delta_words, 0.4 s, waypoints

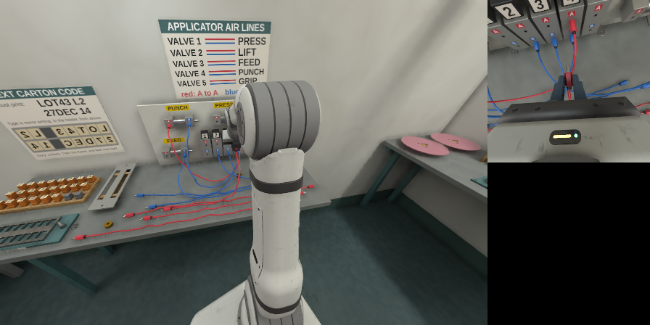R -36 413 663, -4 88 47, 100 0 8, 15. Base. Head -29 37. Camera 601, 0 60 80, 100 0 0

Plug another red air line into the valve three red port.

R left 40 down 35 away 65 ccw 6 close 15 B500500500
